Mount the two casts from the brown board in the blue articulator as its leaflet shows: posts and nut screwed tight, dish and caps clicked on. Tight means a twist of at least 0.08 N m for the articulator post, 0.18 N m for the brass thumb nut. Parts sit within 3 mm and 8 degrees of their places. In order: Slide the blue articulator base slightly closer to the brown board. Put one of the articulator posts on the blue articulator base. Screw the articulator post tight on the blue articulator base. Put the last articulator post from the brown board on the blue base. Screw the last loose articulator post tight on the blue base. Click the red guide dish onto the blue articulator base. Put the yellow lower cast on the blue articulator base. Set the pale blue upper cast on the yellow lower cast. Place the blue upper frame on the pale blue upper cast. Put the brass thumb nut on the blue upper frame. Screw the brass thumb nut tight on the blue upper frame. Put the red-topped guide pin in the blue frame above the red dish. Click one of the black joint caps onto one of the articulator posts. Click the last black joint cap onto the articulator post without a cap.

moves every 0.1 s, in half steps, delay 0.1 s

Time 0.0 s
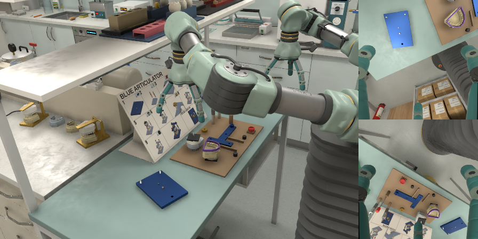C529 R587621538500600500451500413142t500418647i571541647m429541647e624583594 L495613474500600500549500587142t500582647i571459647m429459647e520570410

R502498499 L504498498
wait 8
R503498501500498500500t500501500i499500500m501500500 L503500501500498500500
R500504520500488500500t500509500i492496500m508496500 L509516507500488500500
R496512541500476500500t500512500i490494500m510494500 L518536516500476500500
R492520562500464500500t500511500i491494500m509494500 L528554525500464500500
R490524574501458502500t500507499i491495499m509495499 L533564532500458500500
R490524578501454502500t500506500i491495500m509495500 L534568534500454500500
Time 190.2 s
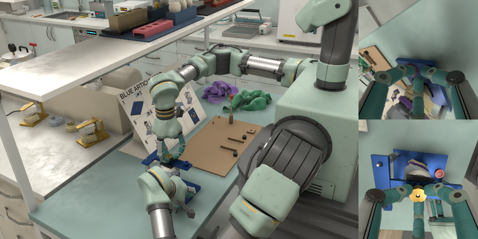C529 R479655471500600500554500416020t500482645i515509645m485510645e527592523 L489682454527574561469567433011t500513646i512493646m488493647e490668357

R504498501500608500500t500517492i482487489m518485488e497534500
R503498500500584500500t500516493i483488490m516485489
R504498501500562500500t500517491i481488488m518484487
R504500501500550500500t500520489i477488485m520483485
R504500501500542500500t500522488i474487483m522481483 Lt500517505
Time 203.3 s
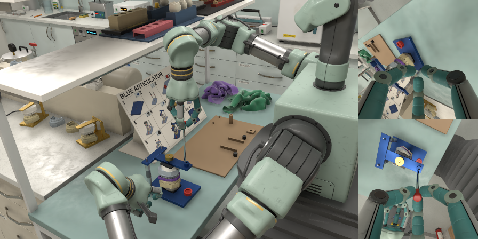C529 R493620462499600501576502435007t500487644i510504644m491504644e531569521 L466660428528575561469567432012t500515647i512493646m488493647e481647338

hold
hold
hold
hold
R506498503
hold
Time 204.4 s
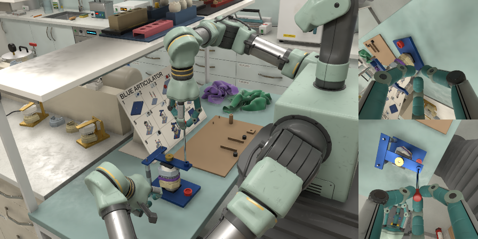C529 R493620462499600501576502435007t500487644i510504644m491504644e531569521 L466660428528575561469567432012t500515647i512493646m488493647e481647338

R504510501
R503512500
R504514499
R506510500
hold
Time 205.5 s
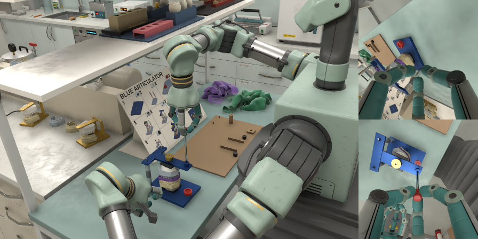C529 R493627462501600502576501435007t500487644i510505644m491504644e529574521 L466660428528575561469567432012t500515647i512493646m488493647e481647338

R504586501499500501500
R504584501
R504574501
R504560501
R503542500
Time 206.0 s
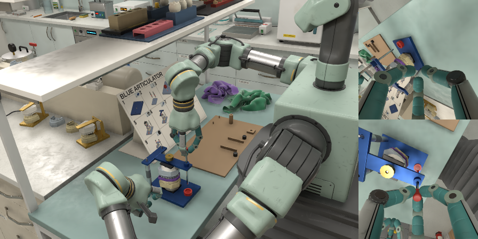C529 R493645462500600501576501435007t500487644i510504644m491504644e528586523 L466660428528575561469567432012t500515647i512493646m488493647e481647338

R503528500
R503514500
hold
hold
R504496501501500501500
R504494501
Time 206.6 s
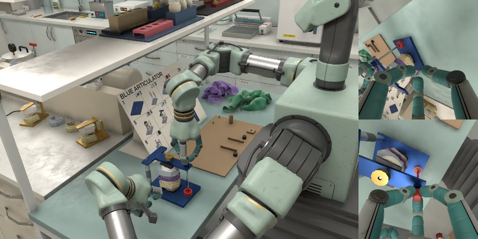C529 R493652462500600501576501435007t500487644i510504644m491504644e527591523 L466660428528575561469567432012t500515647i512493646m488493647e481647338

R504496499
R504500499501500501500
hold
hold
hold
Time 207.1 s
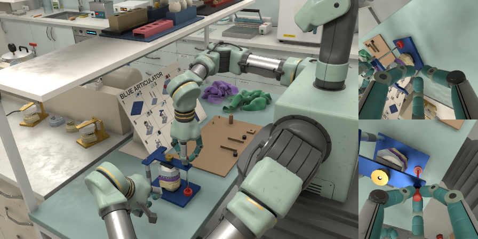C529 R493652462499600502576502435007t500487644i510504644m491504644e527591523 L466660428528575561469567432012t500515647i512493646m488493647e481647338

Rt500512493i483489488m515491490
Rt500501500i499500500m501500500
Rt500499500i501501500m499501500
Rt500498500i502501500m498501500
Rt500497500i502501500m497502500
Rt500493500i507504500m492505500
Rt500492501i508506501m491506501
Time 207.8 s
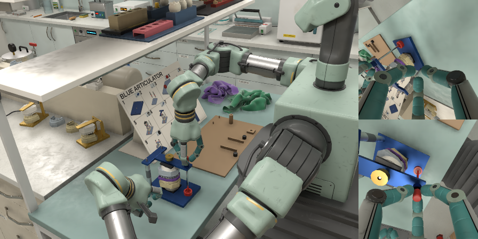C529 R493652462499600502576502435015t500482645i513506645m487506645e527591523 L466660428528575561469567432012t500515647i512493646m488493647e481647338

Rt500495501m493505502
Ri504503502
hold
R503486500
R504468501t500499500m499501500e499490496
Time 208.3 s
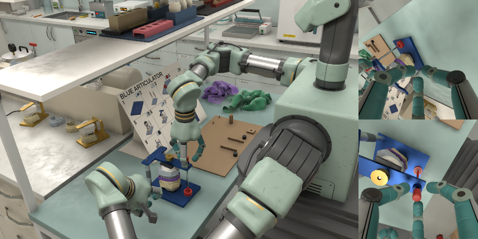C529 R493652462499600502576502435032t500476646i521512647m480512646e527591523 L466660428528575561469567432012t500515647i512493646m488493647e481647338

R520458509e508480509
R548464523e522484528
R572484544e542498557
R584510568499502499500e557516573
R583534584
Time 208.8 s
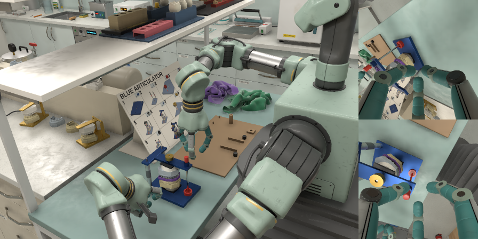C529 R501646467498600502576503435033t500475646i521512647m479512646e531588527 L466660428528575561469567432012t500515647i512493646m488493647e481647338

R580548593
R574552592499502499500
R573552594
R574552592
R574552592500502500500
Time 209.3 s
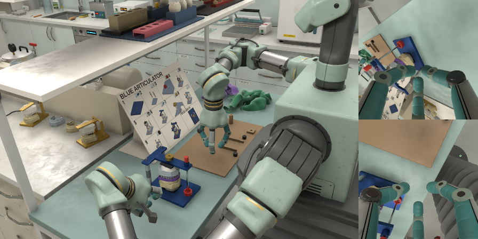C529 R517657487499600501575501434033t500475646i521512647m479512646e549595546 L466660428528575561469567432012t500515647i512493646m488493647e481647338

R576552591
R574552592499502499500
R574552590
R570550585499502499500
R557546570
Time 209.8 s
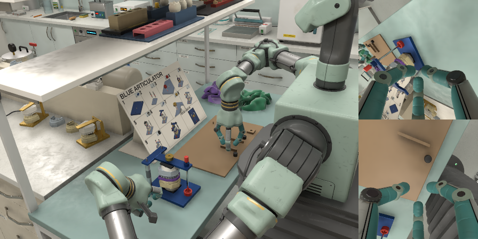C529 R533669507500600500574500433033t500475646i521512647m479512646e575602560 L466660428528575561469567432012t500515647i512493646m488493647e481647337

R539542548
R521532524
hold
R503504500
R501498499
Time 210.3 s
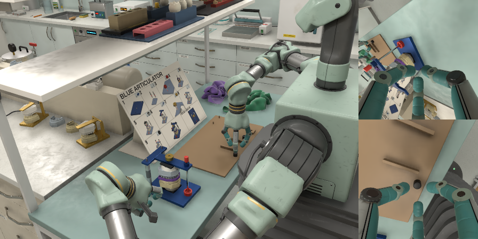C529 R540677516500600500574500433033t500475646i521512647m479512646e590606563 L466659428528575561469567432012t500515647i512493646m488493647e481647338

hold
hold
R503508500t500501500i496498499m503498499
R501520499t500509497i487493494m512493495
R501532499t500503499i495498498m504498499
R500534500t500509497i488494495m511494495
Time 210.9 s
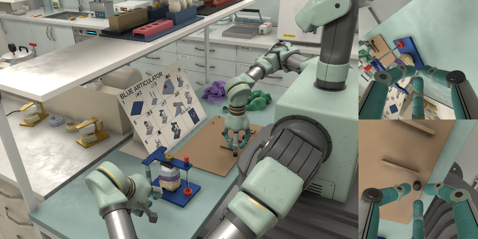C529 R540679516500600500574500433020t500480645i514508644m485509644e590607563 L466659428528575561469567432012t500515647i512493646m488493647e481647338

R503530500t500497502i506504503m495503503
R503522500
hold
hold
hold
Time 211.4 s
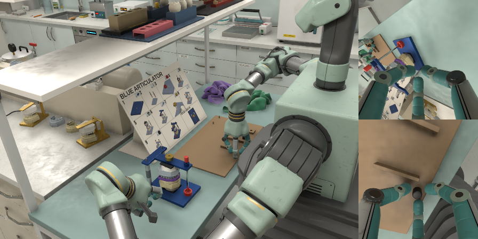C529 R540685516500600500574500433026t500478646i518511646m482511646e590610563 L466660428528575561469567432012t500515647i512493646m488493647e481647338

R501498499
hold
hold
R499498499
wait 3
Rt500504500i497498500m504498500
Rt500505500m504497500
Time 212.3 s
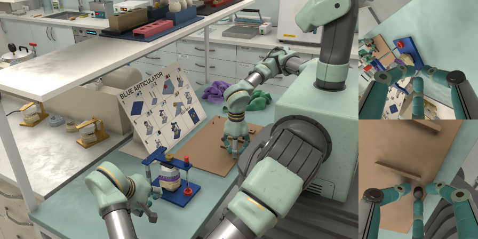C529 R540685515500600500574500433028t500478647i519511646m481511647e590611562 L466660428528575561469567432012t500515647i512493646m488493647e481647338

Rt500505500i496497500m504497500
Rt500505500i496497500m504497500
Ri496498500
Rt500504499i496498498m505497498
R501496499t500509496i488493494m513493493
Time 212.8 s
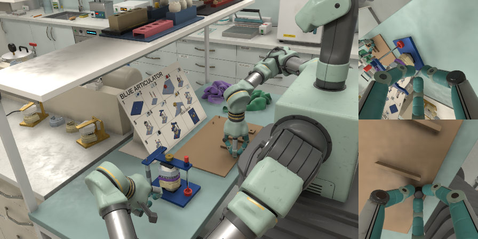C529 R540685515500600500574500433015t500485647i514508647m486507647e590611562 L466660428528575561469567432012t500515647i512493646m488493647e481647338

R500480497t500512494i485491491m516491490
R490464493t500511494i487492492m514492492
R463450480t500510495i488493493m512494493
R432446466t500509495
R406444453500498500500t500510495i487492493e387468474
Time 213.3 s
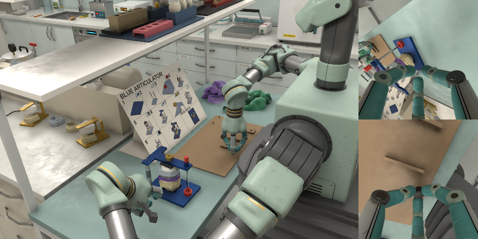C529 R536679514500600500574500433011t500487646i513507646m489506646e587608562 L466659428528575561469566432012t500515647i512493646m488493647e481647338

R396442448i487492492m513493493
R390440445500498500500
R393438445500498500500t500511494i486491491m514493492
R393438445
R394438447500498503500
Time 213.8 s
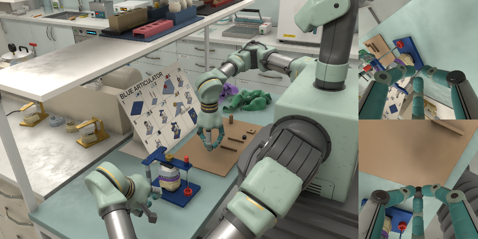C529 R515668503501600500575499434011t500487646i512507646m489506646e562601554 L466660428528575561469567432012t500515647i512493646m488493647e481647338

R394438447500498503500
R394440447i486490491m515492491
R393442445500498500500t500512494i485490491
R392446444499496501500
R393454437
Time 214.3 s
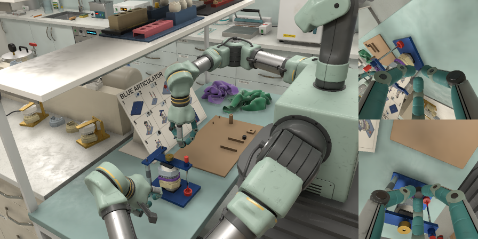C529 R488653490501600500576499435011t500487646i513507646m489506646e541592540 L466660428528575561469567432012t500515647i512493646m488493647e481647337

R394464433
R399482429501498501500
R407496431
R430508443
R454514461
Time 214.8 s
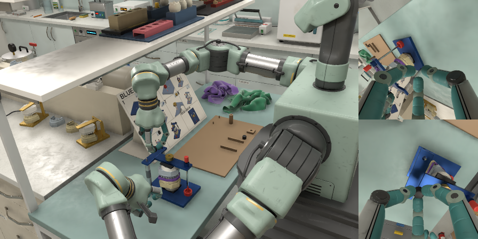C529 R465648475501600500577499436011t500487646i513507646m489506646e524587517 L466660428528575561469567432012t500515647i512493646m488493647e481647338

R479510481
R493504496t500511494i486490491m514493492
hold
hold
hold
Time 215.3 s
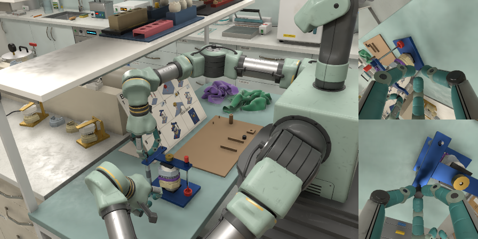C529 R460650471500600500577500437011t500487646i513507646m489506646e520589509 L466660428528575561469567432012t500515647i512493646m488493647e481647338

hold
Rt500512494i485490491m515492491
hold
R507496501
hold
hold
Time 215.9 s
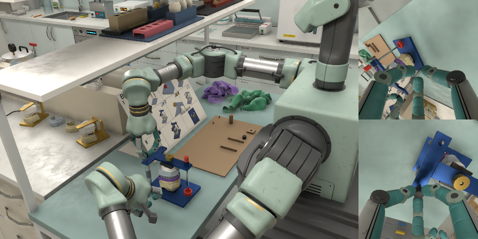C529 R460650471500600500577500436011t500487646i513507646m489506646e520589509 L466660428528575561469567432012t500515647i512493646m488493647e481647338

hold
hold
R503502500501498499500i486489491m514493492
R503506500504498499500
R503508500
R503508500
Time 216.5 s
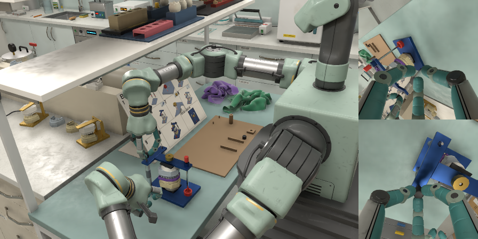C529 R460651471501600501578500437011t500487646i513507646m489506646e520589509 L466660428528575561469567432012t500515647i512493646m488493647e481647338

R504510501
R504512501
R504514501
R504514501
R504510499
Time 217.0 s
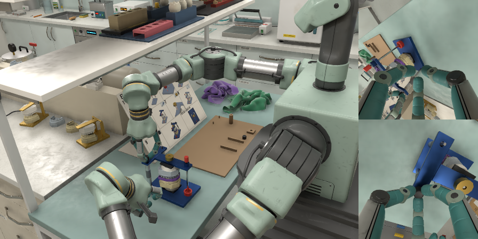C529 R460654471501600502578501437011t500487646i513507646m489506646e519591508 L466660428528575561469567432012t500515647i512493646m488493647e481647338

hold
R504504501
R504504501i484490490
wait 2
R504498501
R504494501
R504492501
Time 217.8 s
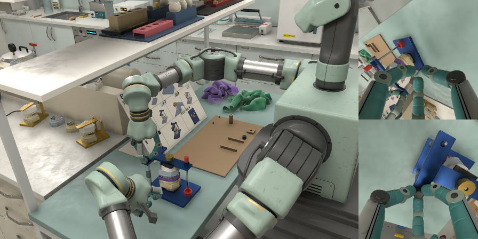C529 R460655471501600502578501437011t500487646i513507646m489506645e519591508 L466660428528575561469567432012t500515647i512493646m488493647e481647338

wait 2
Rt501510495i488492493m511494494
Rt500503498i496497498m504498498
Rt500499500i501500500m499500500
Rt500498500i502501500m498501500
Rt500497500i502501500m498502500
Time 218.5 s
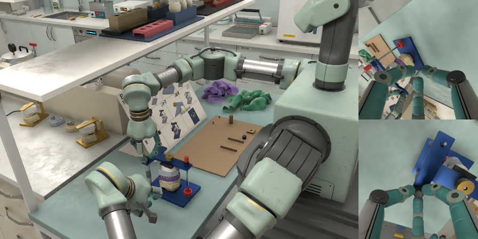C529 R460654471501600502578501437014t500485646i514507646m487507646e519591508 L466660428528575561469567432012t500515647i512493646m488493647e481647338

Rt500496500i503502500m497502500
Rt500495500i504503500m495503500
Rt500496500m495503500
hold
Rt500498501
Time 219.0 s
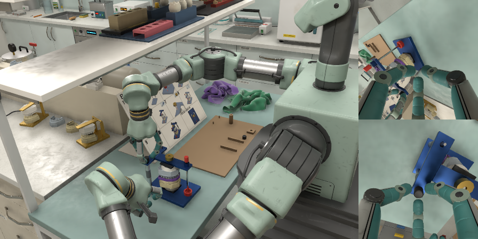C529 R460654471501600502578501437025t500479646i518510646m483510646e519591508 L466660428528575561469567432012t500515647i512493646m488493647e481647338

R506494500m499501501
R507478501
R515462510
R541464533500496500500
R570476560500492500500
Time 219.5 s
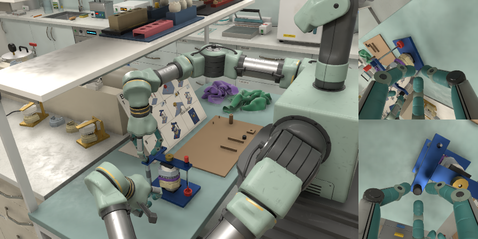C529 R461650472501600502578501437029t500477647i519511646m481511647e520589509 L466660428528575561469567432012t500515647i512493646m488493647e481647338

R596492580500488500500
R607498588499486499500
R610506588499486499500e580510607
R610512586499486499500
R607518583499488499500
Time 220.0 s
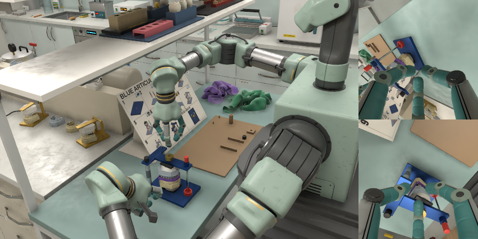C529 R481649490500600502583501445029t500477647i519511646m481511647e534586531 L466659428528575561469567432012t500515647i512493646m488493647e481647338

R608522581499488499500
R607524583499488499500
R610526583500486500500
R608530584500486500500
R608532581499486499500
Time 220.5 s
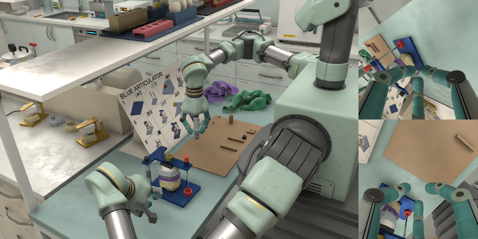C529 R505655508500600501588501453029t500477647i519511646m481511647e556590551 L466660428528575561469567432012t500515647i512493646m488493647e481646337

R607536580499486499500
R607538580499486499500
R605540579500486500500
R605538579500488500500
R605538579500488500500
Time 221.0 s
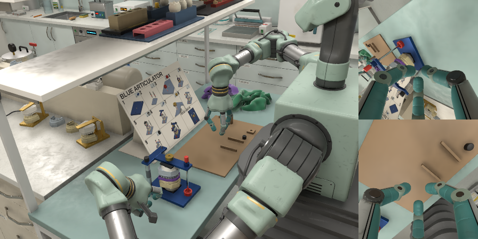C529 R528663526500600500593500463029t500477647i519511646m481511647e584594562 L466660428528575561469567432012t500515647i512493646m488493647e481646337

R607538577500488500500
R603538576500486500500
R596538569500488500500
R570538551500490500500
R544534533
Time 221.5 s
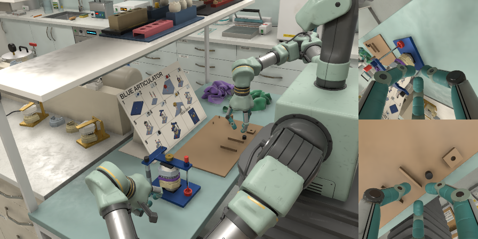C529 R550672543500600500596500472029t500477647i519511646m481511647e614598564 L466659428528575561469567432012t500515647i512493646m488493647e481646337

R520524514
hold
hold
hold
hold
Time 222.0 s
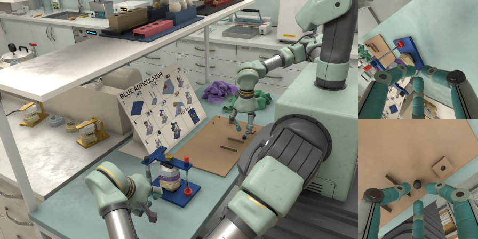C529 R554677546500600500596500474029t500477647i519511646m481511647e620600563 L466660428528575560469566432012t500515647i512493646m488493647e481646338

hold
hold
R500498497
hold
hold
R500496497
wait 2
R501498499
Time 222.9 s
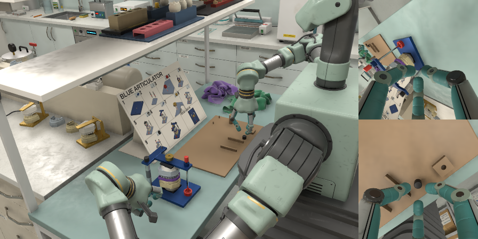C529 R553677546500600500596500474029t500477647i519511646m481511647e620600563 L466659428528575561469567432012t500515647i512493646m488493647e481646338

R501504499
R501516499
R501526499
R500532500
R500530500
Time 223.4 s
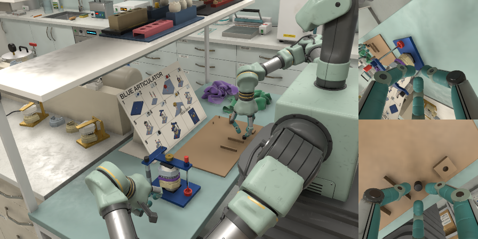C529 R553680546500600500596500473029t500477647i519511646m481511647e619601563 L466659428528575561469566432012t500515647i512493646m488493647e481646338

R501526499
R501516499
hold
R501500499
hold
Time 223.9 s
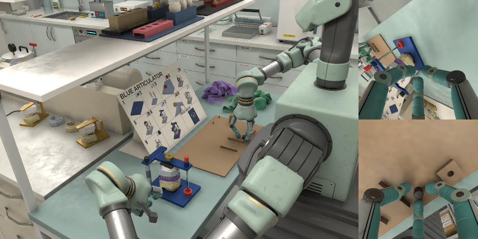C529 R553685546500600500596500474029t500477647i519511646m481511647e618603563 L466659428528575561469566432012t500515647i512493646m488493647e481646338

hold
Rt500506500i497498501m505497500
hold
Rt500506499i496498500m505497499
Rt500504500i495497500m504497500
Rt500507497i491495496m509495496
Rt500502500i497499500m502499500
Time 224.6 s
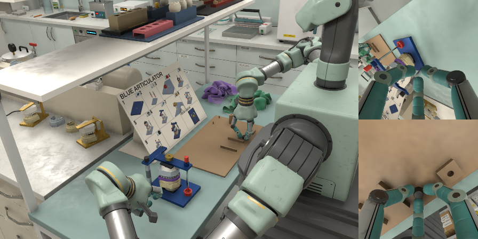C529 R553685546500600500596500474017t500484647i515508647m486508647e618603563 L466660428528575561469566432012t500515647i512493646m488493647e481646338

R500488497t500504498i494497497m505497497
R496472496t500508496i489494494m511494494
R479460484t500511495i486492492m514492492
R452460469500502500500t500509496i488493493m512493493e441484508
R425462450e405486509
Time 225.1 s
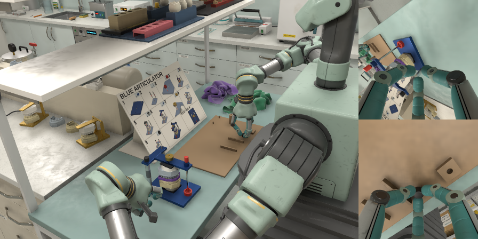C529 R553682545500600500596500474012t500487646i513507646m488507646e617602563 L466659428528575561469566432012t500515647i512493646m488493647e481646338

R409462439500504500500m511494494e381488505
R400460433500504500500t500508496i489493494e377488500
R400460430500506500500i490493494m511495494e371486492
R400460430t500507496
R402458429500504500500i490494494m510495494
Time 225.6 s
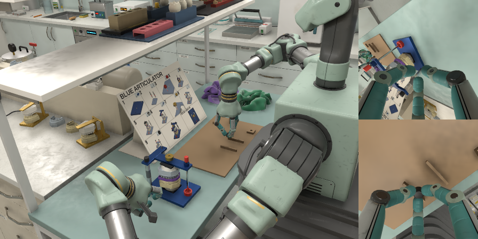C529 R533673532500600500596500471012t500487646i513507646m488507646e594599564 L466660428528575560469566432012t500515647i512493646m488493647e481647338

R403460427499504501500
R403460427499506501500t500510496i487493493m512493493
R403460427499506501500t500512494i484491491m515492491
R403460427t500513493i483490490m516491490
R403460427501504501500t500512494i484490491m516492491
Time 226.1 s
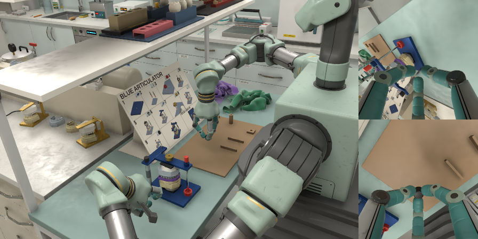C529 R511665517500600499594500467011t500487646i513507646m488506646e568595557 L466660428528575561469567432012t500515647i512493646m488493647e481646337

R403460427501504501500t500511494i485491491m515492491
R403458427501506501500
R404458429
R406458433499504501500t500510495m514493492
R410460437499504501500
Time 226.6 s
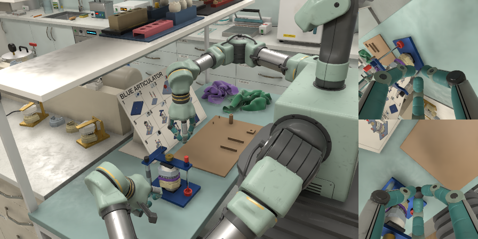C529 R488656500500600500593500464011t500487645i513507646m488507646e545591543 L466660428528575561469567432012t500515647i512493646m488493647e481646337

R424466446499504501500
R442478459
R466488474
hold
hold
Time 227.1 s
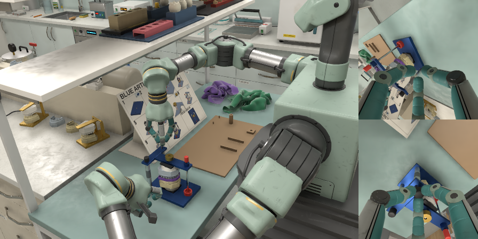C529 R472650489500600499592500462011t500487645i513507646m488507646e531587528 L466660428528575561469567432012t500515647i512493646m488493647e481646337

hold
hold
hold
hold
hold
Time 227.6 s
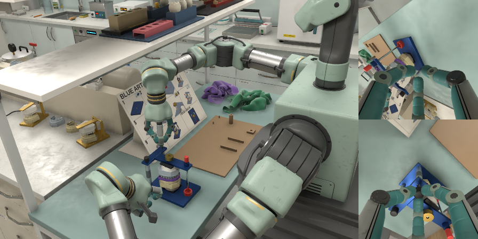C529 R471650489500600499592500462011t500487645i513507646m488507646e531587528 L466660428528575561469567432012t500515647i512493646m488493647e481647338

R504498501
hold
hold
R504500501
hold
hold
